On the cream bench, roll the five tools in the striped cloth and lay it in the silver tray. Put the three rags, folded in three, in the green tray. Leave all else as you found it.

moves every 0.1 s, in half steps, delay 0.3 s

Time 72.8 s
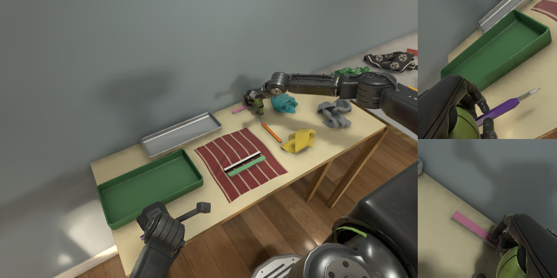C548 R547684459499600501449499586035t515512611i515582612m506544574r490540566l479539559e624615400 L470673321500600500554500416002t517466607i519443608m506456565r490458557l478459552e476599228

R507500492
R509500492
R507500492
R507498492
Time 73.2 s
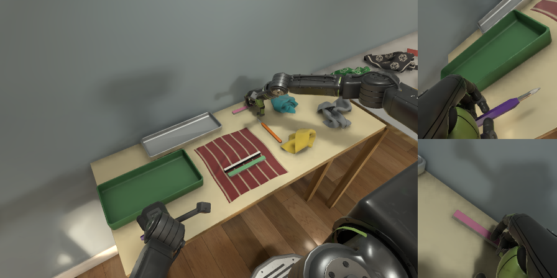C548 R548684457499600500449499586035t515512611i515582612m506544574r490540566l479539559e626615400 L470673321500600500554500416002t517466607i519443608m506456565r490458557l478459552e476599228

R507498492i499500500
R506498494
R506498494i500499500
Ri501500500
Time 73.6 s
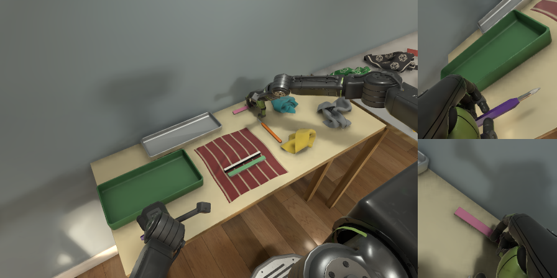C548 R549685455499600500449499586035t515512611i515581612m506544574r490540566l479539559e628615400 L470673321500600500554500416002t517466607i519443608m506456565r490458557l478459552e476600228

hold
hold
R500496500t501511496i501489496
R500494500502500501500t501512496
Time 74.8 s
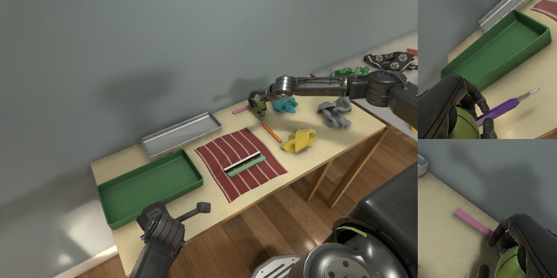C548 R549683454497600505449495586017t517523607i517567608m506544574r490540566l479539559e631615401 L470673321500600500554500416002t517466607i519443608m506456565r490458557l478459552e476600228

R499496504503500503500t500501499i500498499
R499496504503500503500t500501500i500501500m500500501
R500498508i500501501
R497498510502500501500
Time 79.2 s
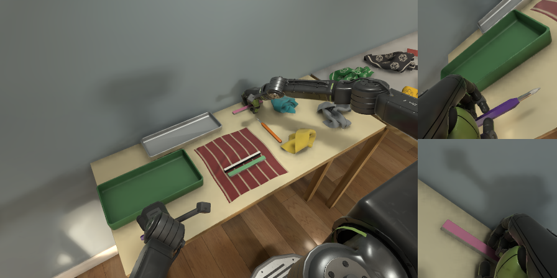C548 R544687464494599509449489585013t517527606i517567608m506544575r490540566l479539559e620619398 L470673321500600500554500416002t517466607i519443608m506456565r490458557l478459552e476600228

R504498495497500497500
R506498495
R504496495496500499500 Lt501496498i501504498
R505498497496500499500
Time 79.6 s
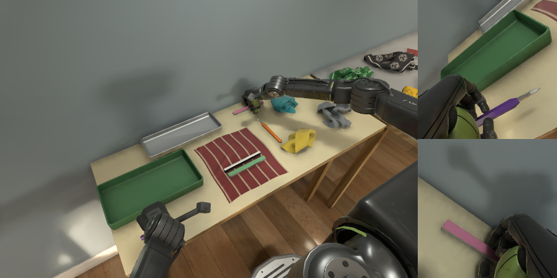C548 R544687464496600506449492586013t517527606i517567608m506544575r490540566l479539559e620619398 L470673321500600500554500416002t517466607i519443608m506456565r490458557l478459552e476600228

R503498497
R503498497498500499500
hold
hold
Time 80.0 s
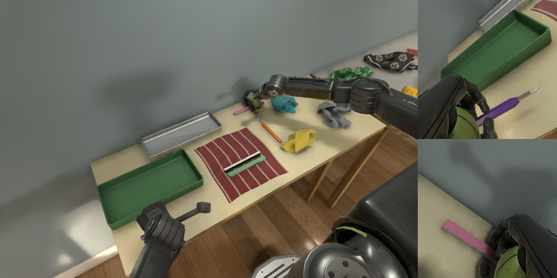C548 R545687463497600504449495586013t517527606i517567608m506544575r490540566l479539559e620619398 L470673321500600500554500416001t518466606i519443608m506456565r490458557l478459552e476600228

hold
R503500499
hold
R503502499
hold
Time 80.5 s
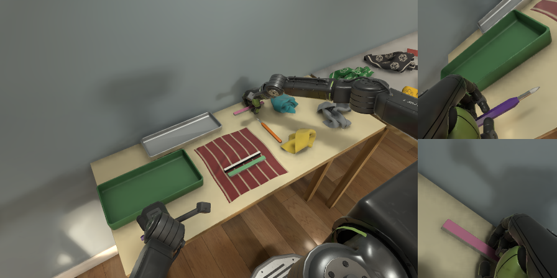C548 R545687463498600503449496586013t517527606i517567608m506544575r490540566l479539559e619619398 L470673321500600500554500416001t518466606i519443608m506456565r490458557l478459552e476600228

R503500499
R503500499
R503502499
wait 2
Rt500505500i500495500
hold
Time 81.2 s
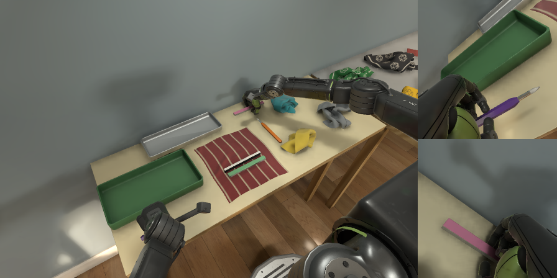C548 R545688463497600503449496586013t517527606i518567608m506544575r490540566l479539559e619619398 L470673321500600500554500416001t518466606i519443608m506456565r490458557l478459552e476599228

Ri501495500
Ri501495500
R503500499i501495500
Rt501498500i499500500
Rt501500499i500499499m500500499r500500499
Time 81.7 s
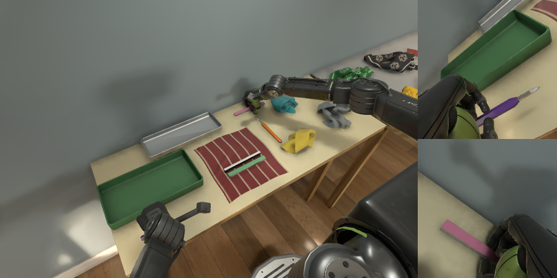C548 R545688463497600503449496586007t517531606i518563608m506544575r490540566l479539559e619619398 L470673321500600500554500416001t518466606i519443608m506456565r490458557l478459552e476599228

Rt501502499i500498499m500500497r500500497l500500497
hold
Rt500503499i501496499m500500497r500500497
Rm500500497r500500497l501501498
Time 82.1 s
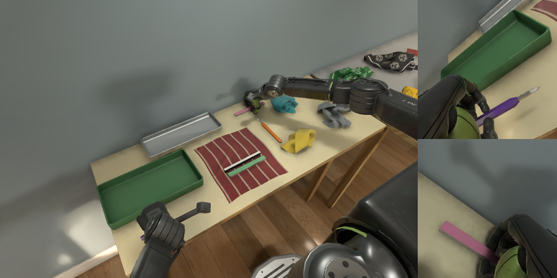C548 R545688463497600503449496586006t517531606i518560607m506544574r490540566l479539559e619619398 L470673321500600500554500416001t518466606i519443608m506456565r490458557l478459552e476599228

Rm500500497l501501498
Rm500500497r500500497l500501498
R503496499
R503488497m500500497r500501498l500501498
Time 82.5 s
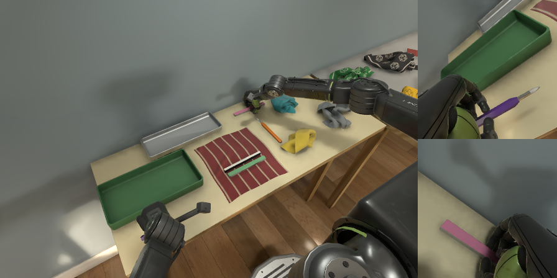C548 R545688463497600503449496586004t518533606i519560607m506544570r490540562l479539556e619619398 L470673321500600500554500416001t518466606i519443608m506456565r490458557l478459552e476599228

R505482497
R505478497
R503478497i500495498m500501498r500501499
R503478497
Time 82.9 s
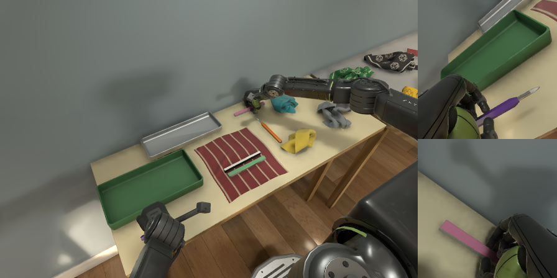C548 R545687462498600503449496586004t518533606i519560608m506544567r490540559l478541554e620619398 L470673321500600500554500416001t518466606i519443608m506456565r490458557l478459552e476600228

R503484497
hold
R503496499
hold
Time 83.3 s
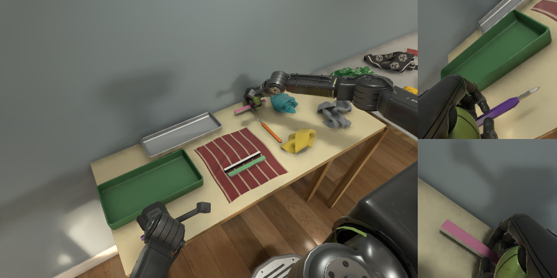C548 R545683462498600503449496586004t518533606i518560608m506545564r490542558l479541553e622617399 L470673321500600500554500416001t518466606i519443608m506456565r490458557l478459552e476600228

hold
R502486492
R504470487
R505456478
R504448468501500498500
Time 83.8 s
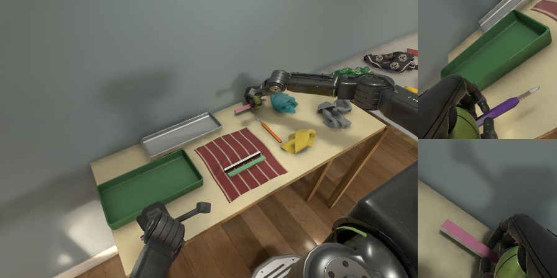C548 R545682462498600503449496586004t518533606i518560608m506545564r490542558l479541553e622617399 L470673321500600500554500416001t518466606i519443608m506456565r490458557l478459552e476600228

R503446457
R502454448
R498470441e522480505
R496484434498500499500
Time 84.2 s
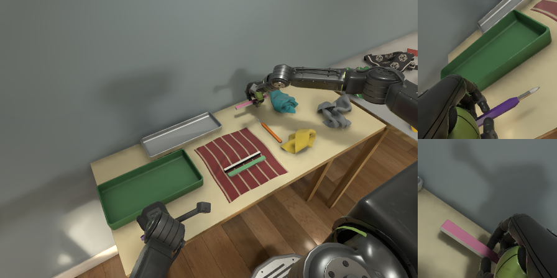C548 R546673456498600504449496586004t518533606i518560608m506545564r490542558l479541552e628612401 L470673321500600500554500416001t518466606i519443608m506456565r490458557l478459552e476600228

R492492426
R487492421496500499500
R483494415497500497500
R481494412
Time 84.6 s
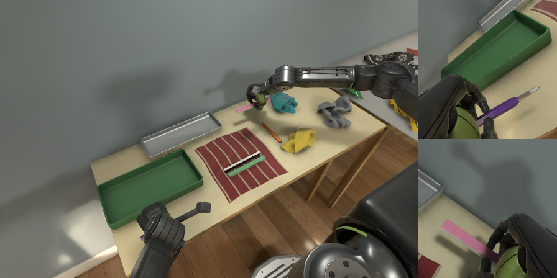C548 R545667442498600503449496586004t518533606i518560608m506545564r490542558l479541552e633608402 L470673321500600500554500416001t518466606i519443608m506456565r490458557l478459552e476599228

R481496412t499502499e482498498
R481496412496498499500e473496498
R481496412
R485498415499500497500
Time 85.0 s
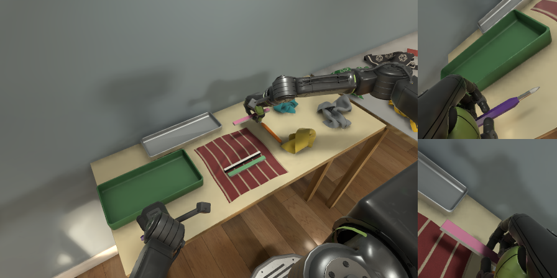C548 R541666426499600502449498586004t518533606i518560608m506545564r490542558l479541552e632609402 L470673321500600500554500416001t518466606i519443608m506456565r490458557l478459552e476599228

R486498418
R490500426
R493516431
R495534437
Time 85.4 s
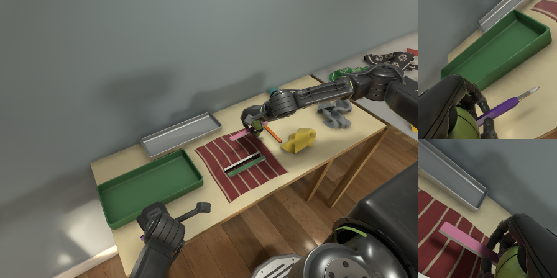C548 R536666404500600501448499586004t517533606i518560608m506545564r490542558l479541552e626609401 L470673321500600500554500416001t518466606i519443608m506456565r490458557l478459552e476599228

R496546446e473526487
R499544458e478522489
R501536469
R501526477
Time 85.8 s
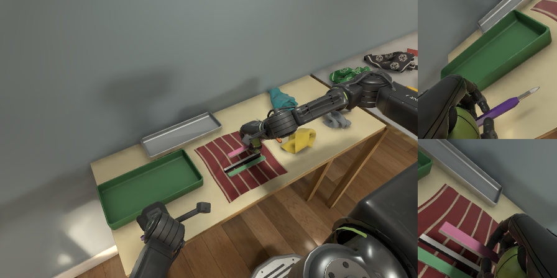C548 R534671390500600501449500586004t517533606i518560608m506545564r490542558l479541552e619614399 L470673321500600500554500416001t518466606i519443608m506456565r490458557l478459552e476599228

R502512488
hold
hold
hold
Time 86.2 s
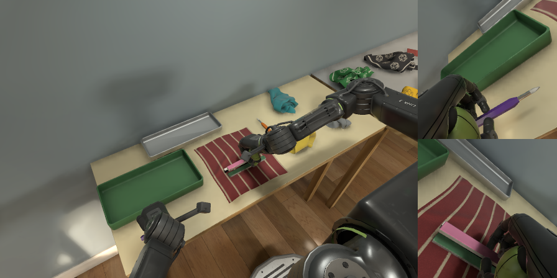C548 R534679383500600500448500586004t517533606i518560608m506545564r490542558l479541552e616618397 L470673321500600500554500416001t518466606i519443608m506456565r490458557l478459552e476600228

R503502499
R503506499
R503510497
R503512497
R503514497
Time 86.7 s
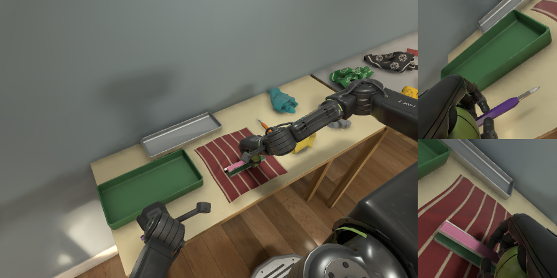C548 R534679383500600500448500586004t517533606i518560608m506545564r490542558l479541552e615619397 L470673321500600500554500416001t518466606i519443608m506456565r490458557l478459552e476600228

R503514497
R503510497
R504506499499502502500
hold
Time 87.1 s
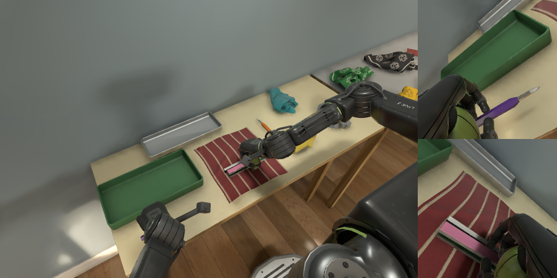C548 R534682383500600500448500586004t517533606i518560608m506545564r490542558l479541552e615621396 L470673321500600500554500416001t518466606i519443608m506456565r490458557l478459552e476600228

R503500499500500500500
hold
hold
hold
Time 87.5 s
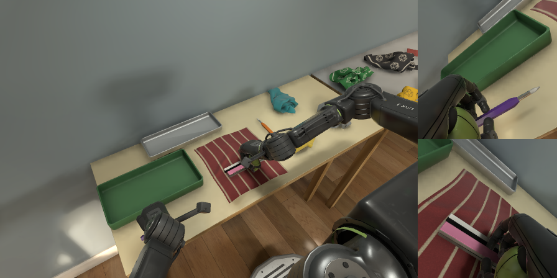C548 R535684382499600500449500586004t517533606i518560608m506545564r490542558l479541552e616622396 L470673321500600500554500416001t518466606i519443608m506456565r490458557l478459552e476600228

hold
hold
hold
R503500499
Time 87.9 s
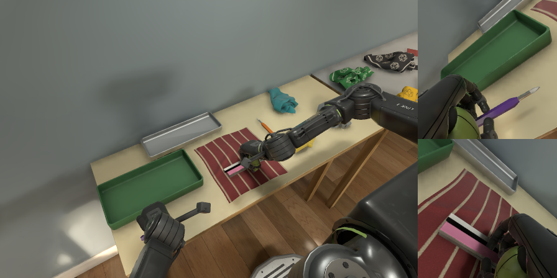C548 R534684382500600500449500586004t517533606i518560608m506545564r490542558l479541552e616622396 L470673321500600500554500416001t518466606i519443608m506456565r490458557l478459552e476600228

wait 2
Rt499501499i501496498
Ri501498499
R505498497t500499500i500501500
Rt500497500i499503500
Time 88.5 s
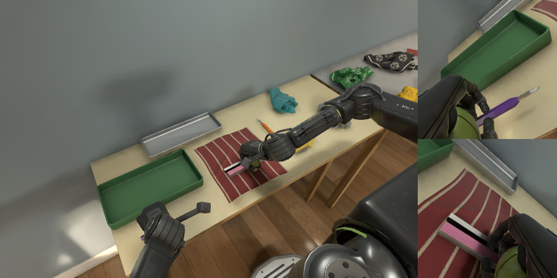C548 R534684382500600500449500586004t517533606i518560608m506545564r490542558l479541552e615622396 L470673321500600500554500416001t518466606i519443608m506456565r490458557l478459552e476600228

R503498497t500495501i499504500
R503496499 Lt500496499i501505497
Rt501499500i500503500m500500502r500500501l500500501
Ri500501500m500499503r500500502
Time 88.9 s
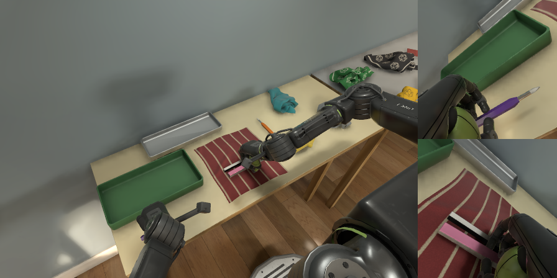C548 R535684382500600500449500586006t517532606i518561608m506545564r490542558l479541552e616622396 L470673321500600500554500416001t518466606i519443608m506456565r490458557l478459552e476600228

Rm500499505r500498503l500499502
Rm500500506r500497504l501498503
R503496499m500500506l500498503
R503484499r500500502l500498503
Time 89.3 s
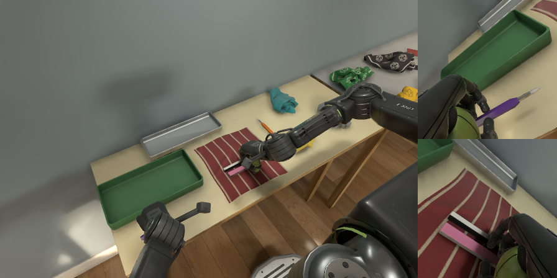C548 R535684382500600500449500586011t517529606i518565608m506544566r490542559l478541553e616622396 L470673321500600500554500416001t518466607i519443608m506456565r490458557l478459552e476600228

R503470499m500500503r500500502
R502454501l501500502e498472508
R503448503t500497500i500502500m500500501r500500502e497464510
R505454504500498500500e502476507
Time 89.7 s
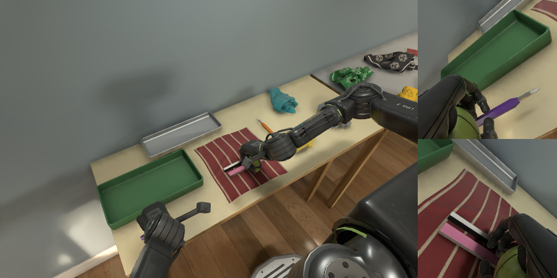C548 R535684382500600500449500586011t518529606i518565608m506544572r490539563l479539556e616621396 L470673321500600500554500416001t518466607i519443608m506456565r490458557l478459552e476600228

R506466506500494500500r500501501l500500501e510482507
R510472514500490500500
R514476521500484500500
R517478524500478500500
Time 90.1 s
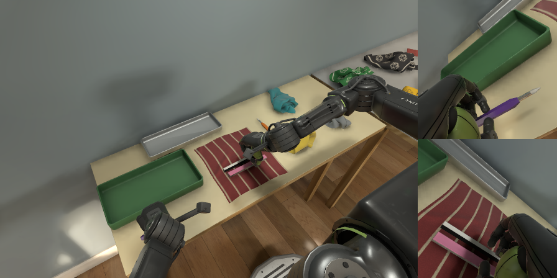C548 R535673382500600500448500586013t518527606i518566608m506544574r490539565l479539559e616616398 L470673321500600500554500416001t518466607i519443608m506456565r490458557l478459552e476599228

R521480527500472500500
R523482534499470502500
R526486538497468501500
R528486538500464500500
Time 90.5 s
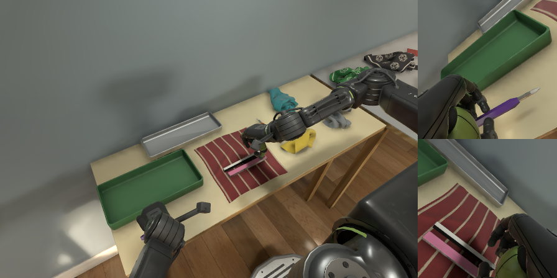C548 R537669386500600500441500580014t518526606i518567608m506544574r490540566l479539559e623612400 L470673321500600500554500416001t518466607i519443608m506456565r490458557l478459552e476599228

R527488540500462500500e557472505
R527490540499462502500
R528490538499462502500
R527494536498464499500
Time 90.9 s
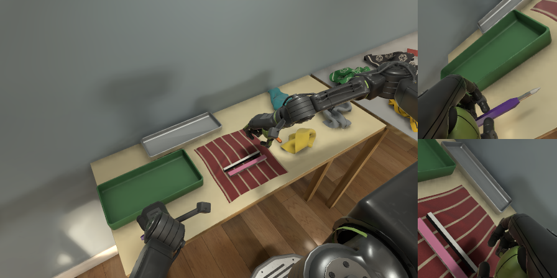C548 R542666393500600500423500564014t518526606i518567608m506544574r490540566l479539559e636608402 L470673321500600500554500416001t518466607i519443608m506456565r490458557l478459552e476599228

R524496537500466500500
R521496534500466500500
R522496530500468500500
R520498529499468502500
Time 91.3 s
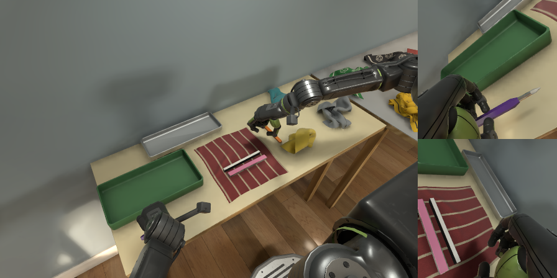C548 R548664403500600500407500537014t518526606i518567608m506544574r490540566l479539559e646603403 L470673321500600500554500416001t518466607i519443608m506456565r490458557l478459552e476600228

R521500532499468502500
R521502534499468502500
R521502534500466500500e498508499
R520502531500466500500e494508500
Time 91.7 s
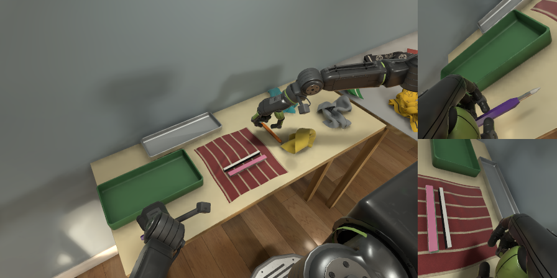C548 R552664411500600500401500513014t518526606i518567608m506544574r490540566l479539559e651603402 L470673321500600500554500416001t518466607i519443608m506456565r490458557l478459552e476600228

R518504531499466502500
R516506528499468502500
R515506526502470501500
R516508524502472501500
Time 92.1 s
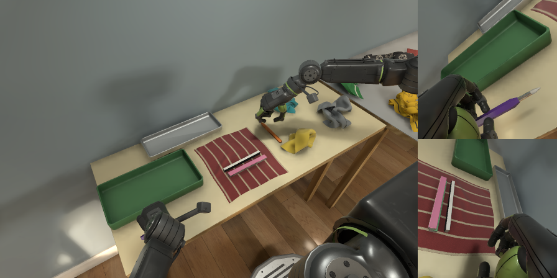C548 R556664418500600500400500492014t518526606i518567608m506544574r490540566l479539559e651605402 L470673321500600500554500416001t518466607i519443608m506456565r490458557l478459552e476599228

R514510521499476502500
R511514518500478500500
R508522515500482500500
R505536510500486500500
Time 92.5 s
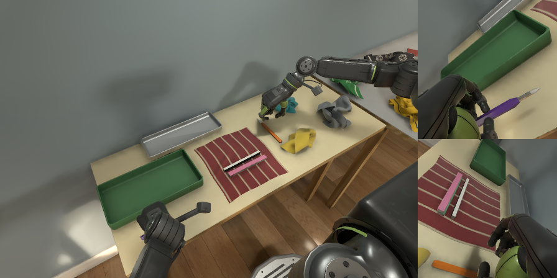C548 R559666425500600500406500467014t518526606i518567608m506544574r490540566l479539559e647609402 L470673321500600500554500416001t518466607i519443608m506456565r490458557l478459552e476600228

R506550506502490501500
R505546504502494501500
R504534501e485514500
R502518501e492502500
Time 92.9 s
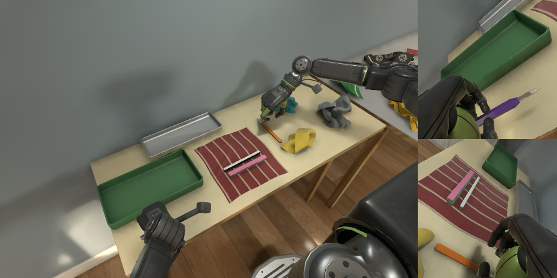C548 R561671428500600499411500455014t518526606i518567608m506544574r490540566l479539559e642612402 L470673321500600500554500416001t518466607i519443608m506456565r490458557l478459552e476600228

R502504501500500500500
hold
hold
hold
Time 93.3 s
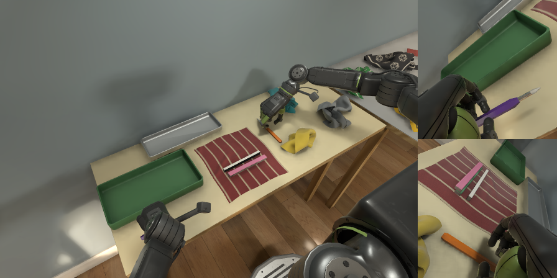C548 R561680429500600500413500451014t518526606i518567608m506544574r490540566l479539559e640616401 L470673321500600500554500416001t518466607i519443608m506456565r490458557l478459552e476599228

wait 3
R501502498
R501508496
R499514496500498500500
R499518497
